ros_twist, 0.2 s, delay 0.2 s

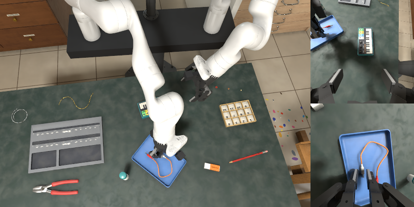R 739 -13 844, 24 -1 -97, 61 -77 16, 20. L 518 108 935, 11 -49 -87, -97 -23 0, 85. Camera 889 -64 1744, -37 4 -93, 8 100 1

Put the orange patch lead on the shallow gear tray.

right_twist: {linear: {x: -0.008, y: -0.005, z: 0.028}, angular: {x: 0.00, y: 0.00, z: 0.00}}
right_gripper: {position: 0.020}
left_twist: {linear: {x: 0.000, y: 0.000, z: 0.000}, angular: {x: 0.00, y: 0.00, z: 0.00}}
left_gripper: {position: 0.085}
